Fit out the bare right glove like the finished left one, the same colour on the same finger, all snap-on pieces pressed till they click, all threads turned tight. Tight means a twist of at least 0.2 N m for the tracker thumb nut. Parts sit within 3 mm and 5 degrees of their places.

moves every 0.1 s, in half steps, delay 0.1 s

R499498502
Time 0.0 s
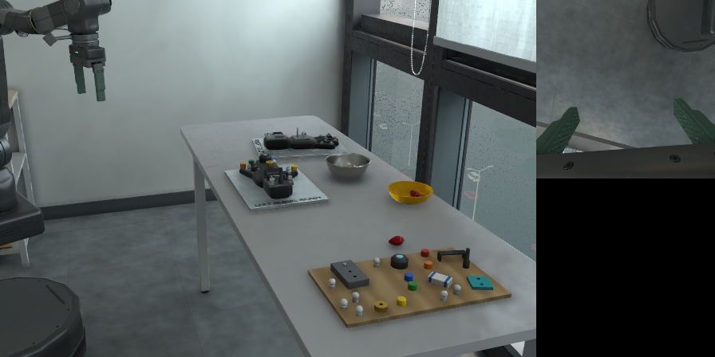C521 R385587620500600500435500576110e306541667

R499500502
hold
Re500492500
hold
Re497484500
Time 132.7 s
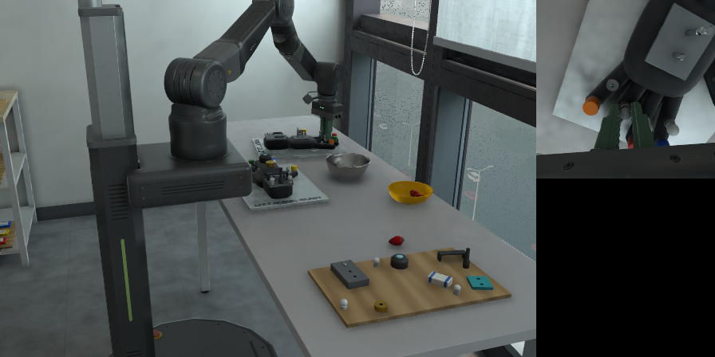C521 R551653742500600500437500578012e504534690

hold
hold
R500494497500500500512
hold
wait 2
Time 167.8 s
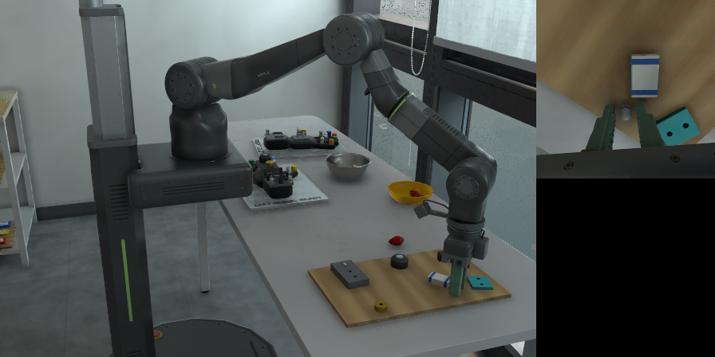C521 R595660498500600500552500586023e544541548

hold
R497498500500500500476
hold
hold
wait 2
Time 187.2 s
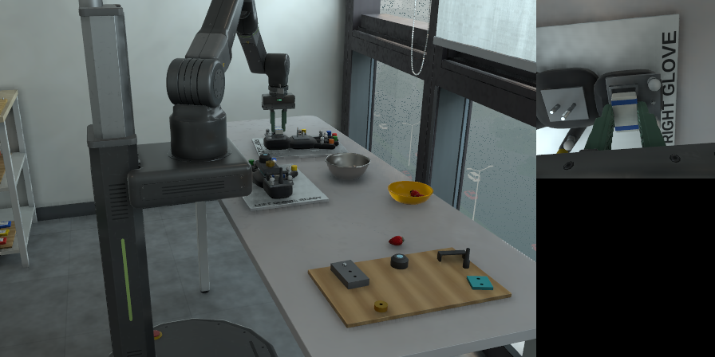C521 R508646740500600500401500484026e479515689

hold
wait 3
R499498494
hold
R501498496
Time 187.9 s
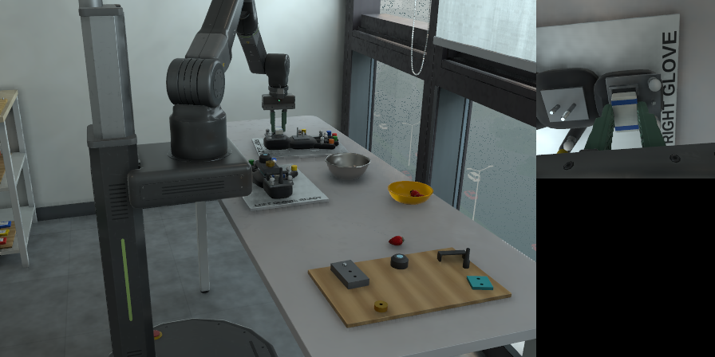C521 R508646740500600500401500484026e479515689

hold
hold
R498502499
R498506499
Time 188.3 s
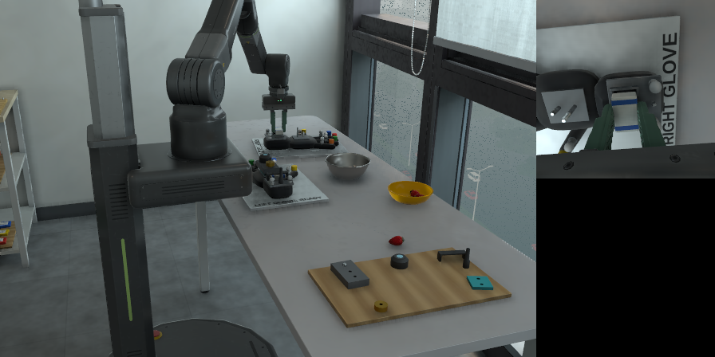C521 R509646740500600500401500484026e479515689

R498506499
R500506497
R500508497
R500508497
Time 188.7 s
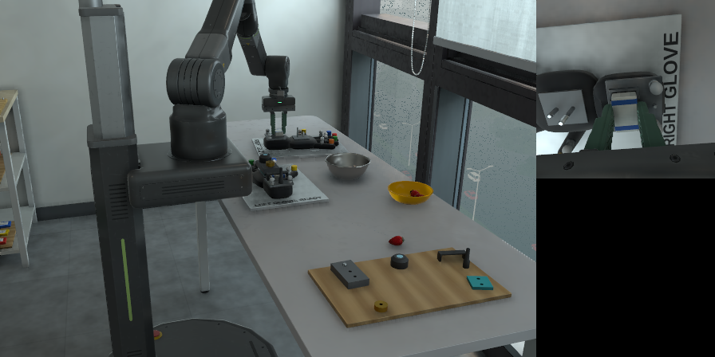C521 R509648740500600500401500484026e479516690

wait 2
R498500499
R498500499500500500510
R498500499500500500508
hold
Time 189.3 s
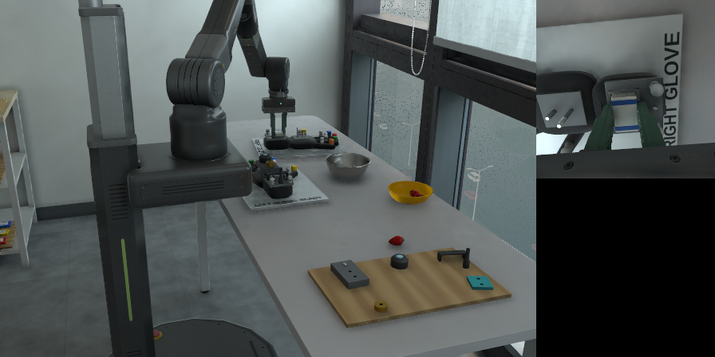C521 R509649740500600500401500484026e479517691

hold
hold
hold
R500492497
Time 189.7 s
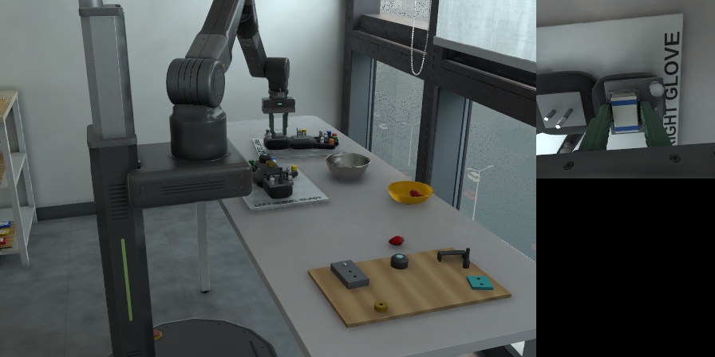C521 R508649740500600500401500484034e479517691

R501470496502502501500
R505446487502506501500
R522444449500508500500
R543454409500508500500
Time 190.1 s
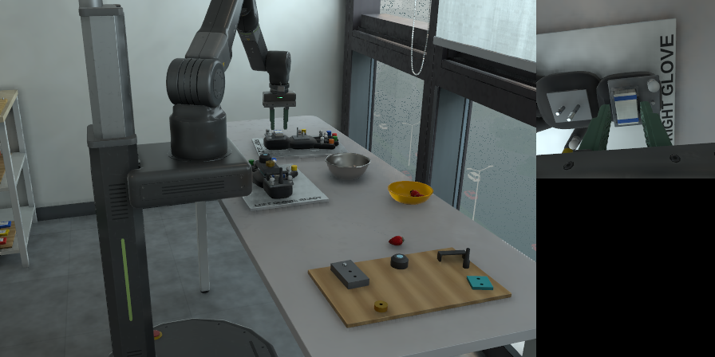C521 R509642738500600500401500487034e479513688

R555470383500508500500
R557480375500508500500
R556488373498508499500
R558492373498510499500
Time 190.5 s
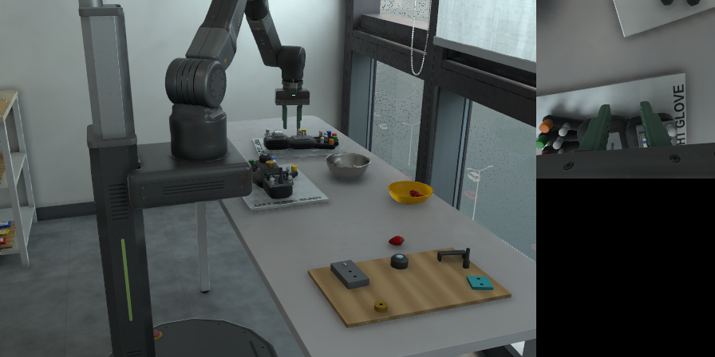C521 R521636713499600501400499493034e486501676

R558494373500510500500
R558494373500512500500
R557496372498512499500
R557498372498512499500
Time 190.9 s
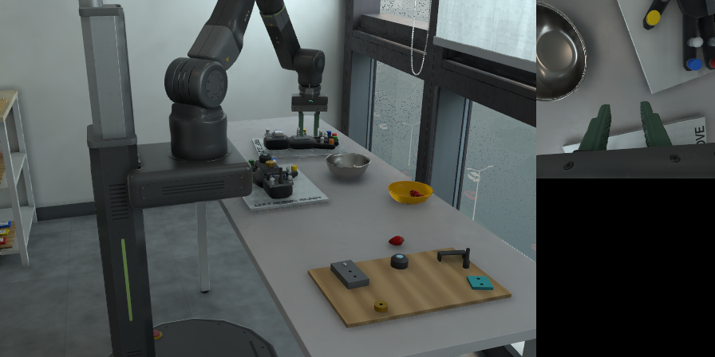C521 R533635687499600501400499501034e496495663

R558498373498512499500
R558498373498512499500
R558500373498512499500
R560500372500512500500
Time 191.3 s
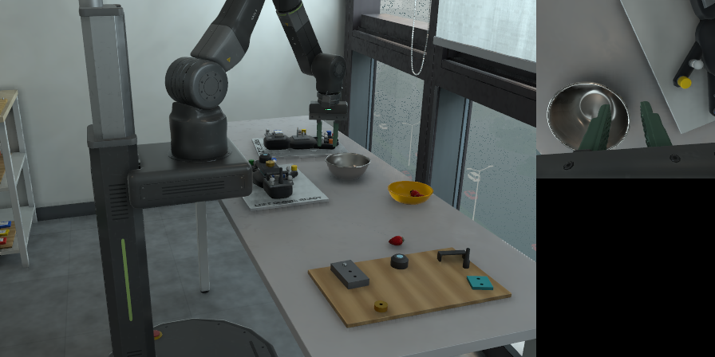C521 R546635660500600500400500510034e507492650

R560500372500512500500
R558502373498514499500
R558502373498514499500
R558502373498514499500
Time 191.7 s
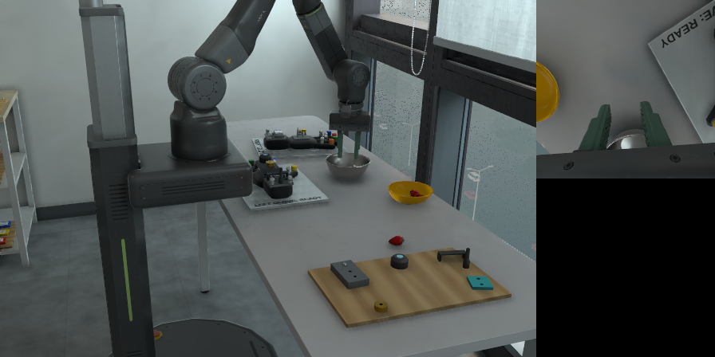C521 R558635633500600501402499520034e518492634

R558504373498512499500
R560506374498512499500
R560506374498512499500
R561506373498512499500
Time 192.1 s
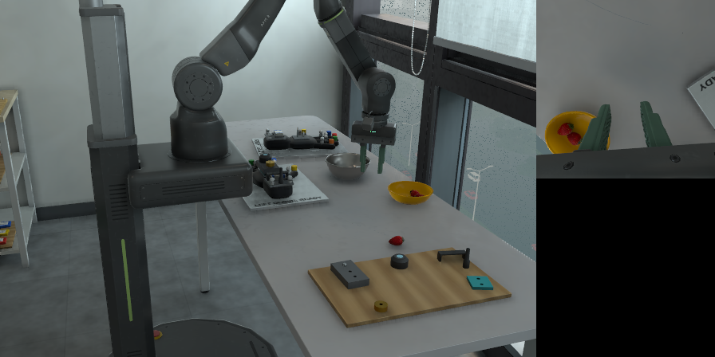C521 R571636606500600501404500529034e528495617

R560506374498512499500
R560506374498512499500
R560506374498512499500
R557508375500512500500
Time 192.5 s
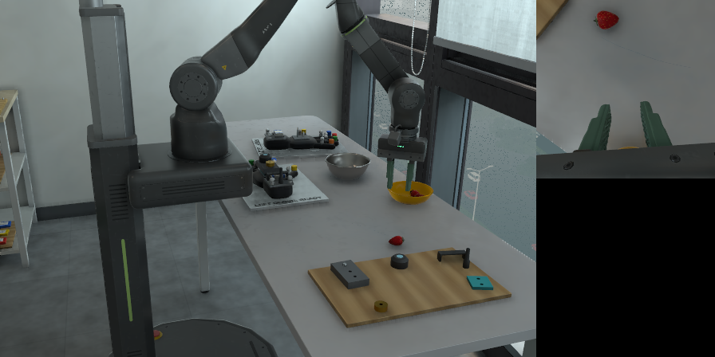C521 R583638579500600501407500537034e535501599

R557508375500512500500
R559508376498510499500
R559510376498510499500
R556512379498508499500
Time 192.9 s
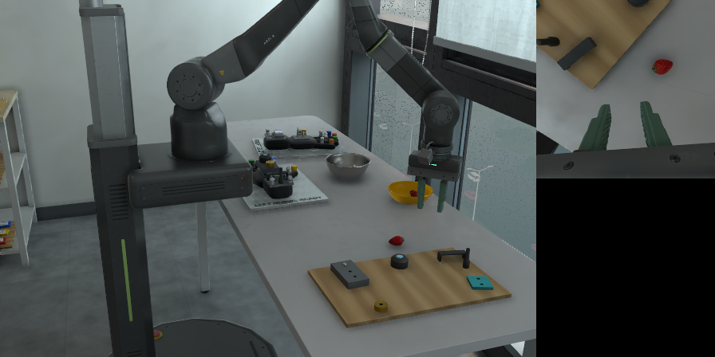C521 R596640552500600501410500544034e541511583

R551514390498508499500
R544514405498508499500
R531514431498508499500
R520514455498506499500
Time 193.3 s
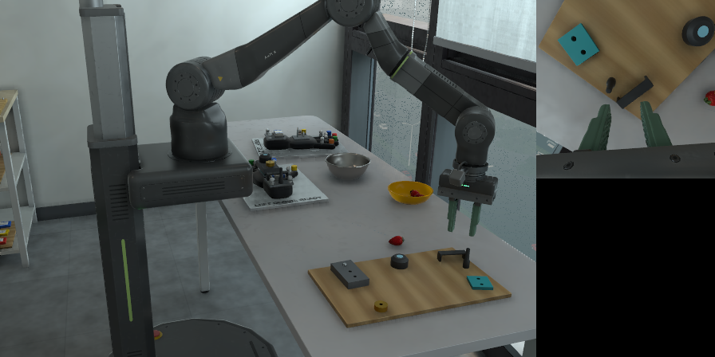C521 R607643529500600501413500550034e546524569

R509510479
R502506494
R499500502
R498500503
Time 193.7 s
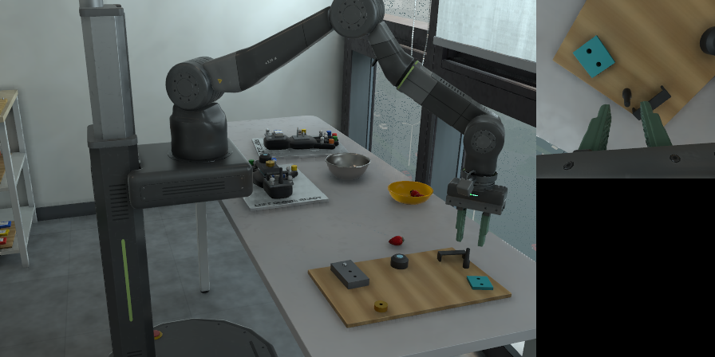C521 R609646525500600500414500551034e548530566

hold
hold
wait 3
R496496505
hold
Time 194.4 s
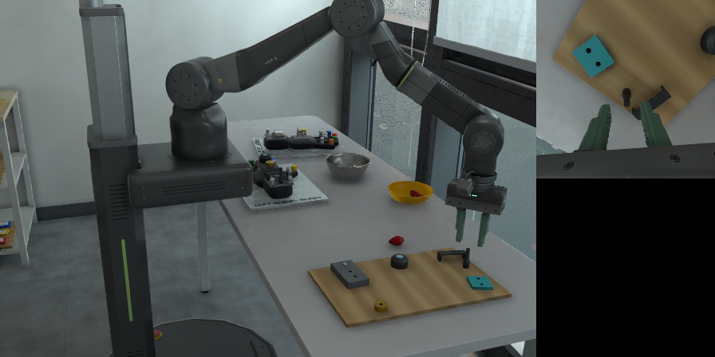C521 R609646525500600500414500551034e548530566

hold
hold
R497518500500500500485
R496536499
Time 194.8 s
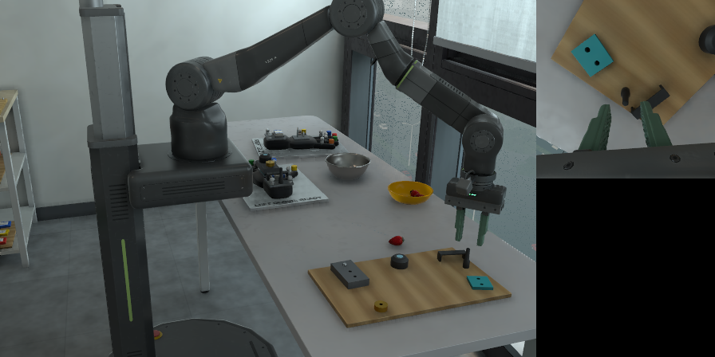C521 R608646525500600500414500551034e548529566

R497540500
R497530500
R499520502
R499512502
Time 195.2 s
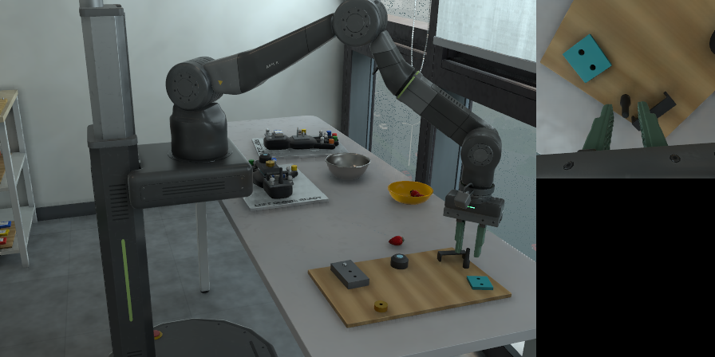C521 R608653525500600500414500551018e550534565

hold
hold
hold
R497498500500500500481
hold
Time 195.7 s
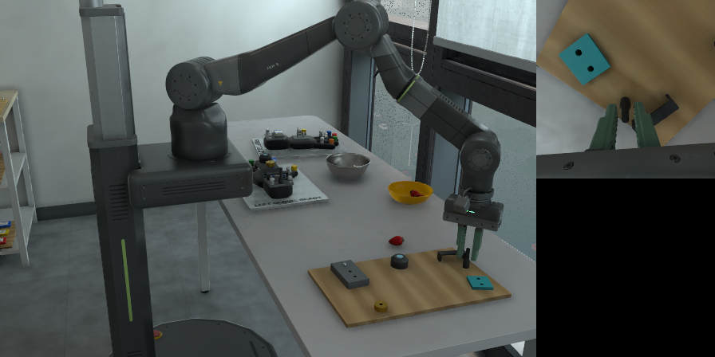C521 R608655525500600500414500551019e550536565

hold
hold
hold
hold
R499482502
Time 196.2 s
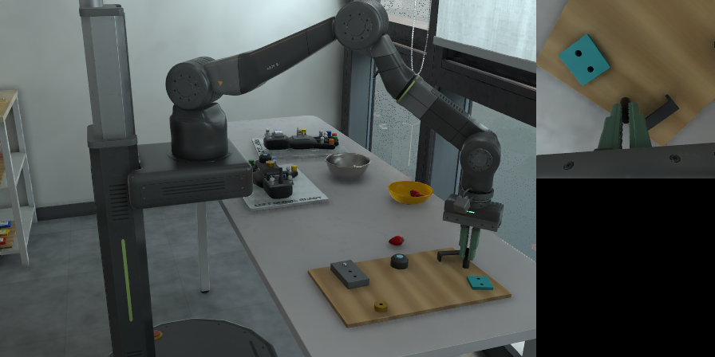C521 R608655525500600500414500551007e550536565

R499456502
R487442526500502500500
R468448567500506500500
R456458602500508500500
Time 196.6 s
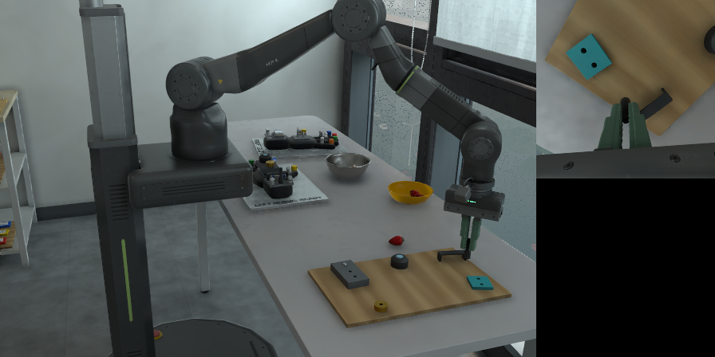C521 R608648527500600500414500552007e548530567

R449468617499508502500
R446476621499510502500
R445482622502510501500
R445482622503512500500
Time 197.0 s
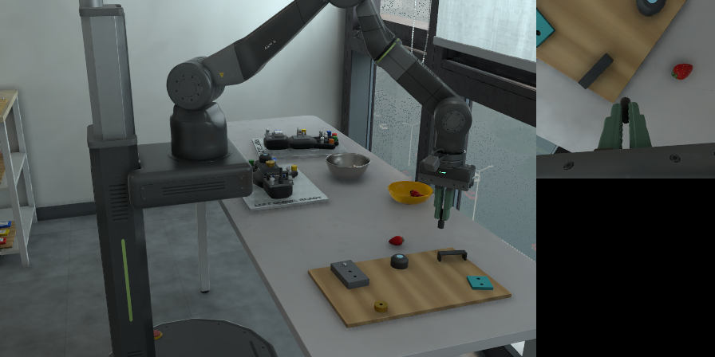C521 R598641550500600499418500557007e543514581

R444484621502512501500
R444486621500512500500
R444486621500514500500
R444486621500514500500
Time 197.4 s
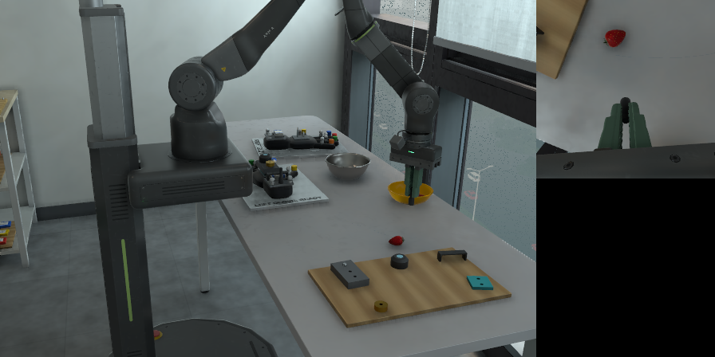C521 R586638576500600500423500564007e537503596

R441488621502514501500
R441490621502514501500
R442488620502516501500
R440490618500516500500
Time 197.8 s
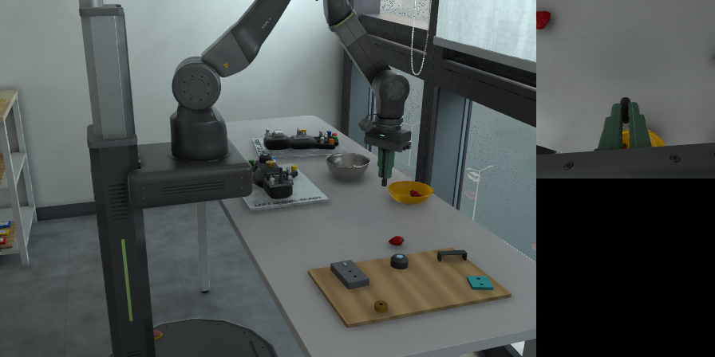C521 R575636602500600500431500572007e530496612

R440490618501516498500
R438492619503516500500
R438492619502516501500
R439492617502516501500
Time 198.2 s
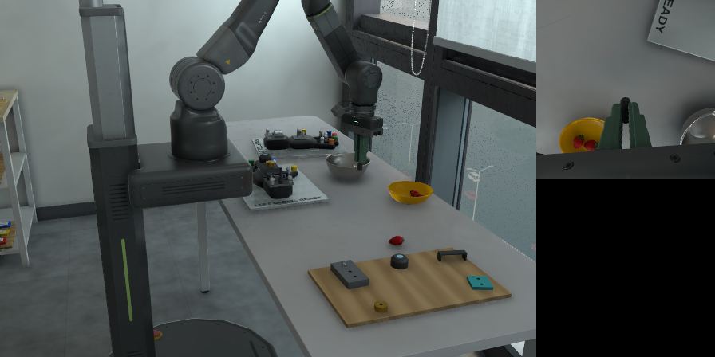C521 R562634627501600500440501580007e521492628

R439492617502516501500
R438494619502516501500
R438494619500516500500
R437494616500516500500
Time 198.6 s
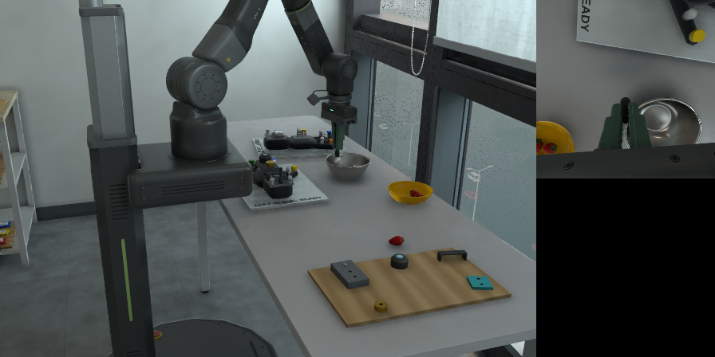C521 R549633653500600500450500586007e510491643

R436494615503516500500
R435496616503516500500
R436496618502514501500
R436496618502514501500
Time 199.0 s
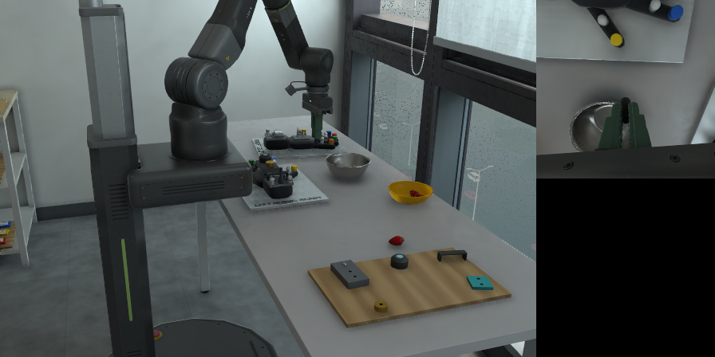C521 R535632677501600500460501592007e498491656

R436498615502514501500
R434498614502514501500
R433500615502514501500
R431500614502512501500
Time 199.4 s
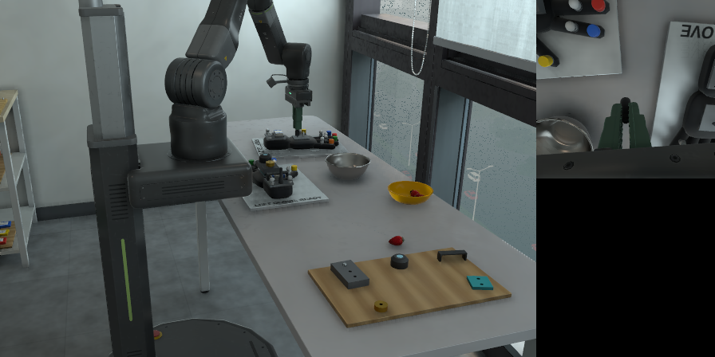C521 R522632702500600499470501595007e487494668

R433504612502510501500
R436506605502510501500
R442510594500510500500
R452512574501510498500
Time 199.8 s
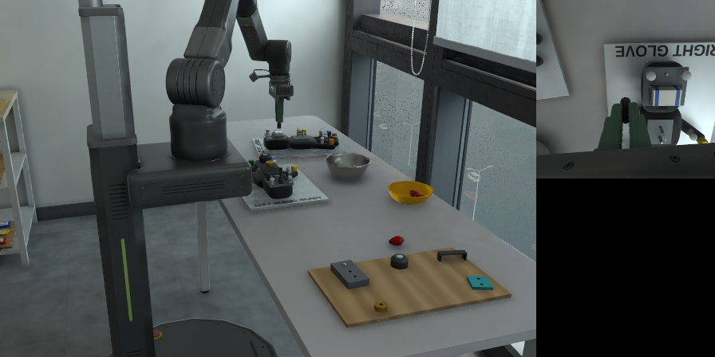C521 R507633727500600500478500598007e477501678

R468516551503508500500
R482514526502506501500
R494510508
R499504502
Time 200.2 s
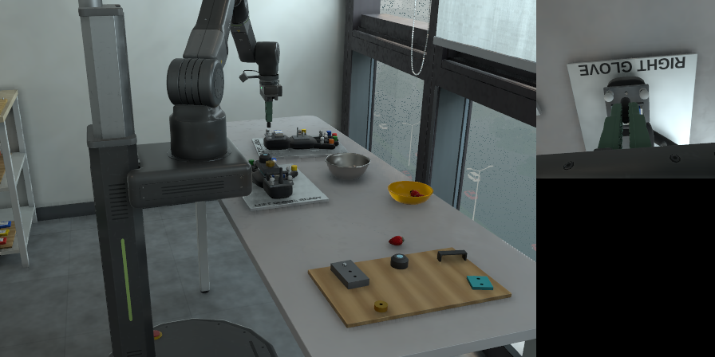C521 R500636739500600500484500599007e473507685

hold
R500500497
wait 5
R501500496
R502500494
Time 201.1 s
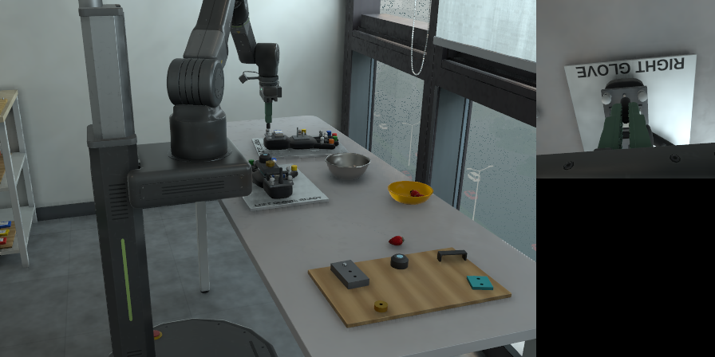C521 R500637739500600500485500599007e473508685

hold
hold
hold
R498514499
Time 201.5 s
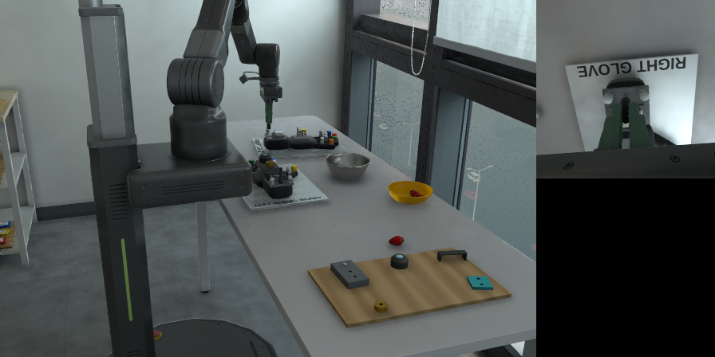C521 R500637738500600500485500599007e473508685

R498528499
R500528497
R500516497
R500508497
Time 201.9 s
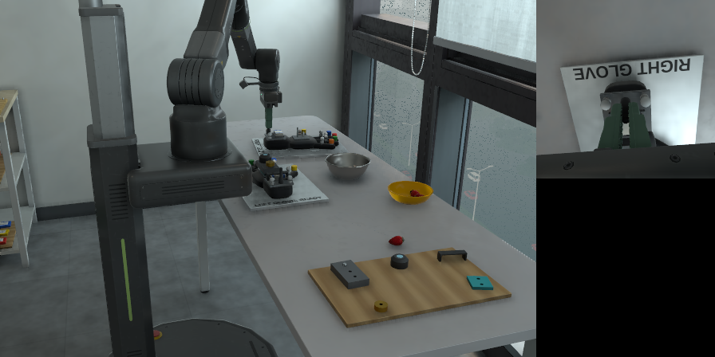C521 R500642738500600500485500599007e473511687

R500506497
R500510497
R500518497
R500522497
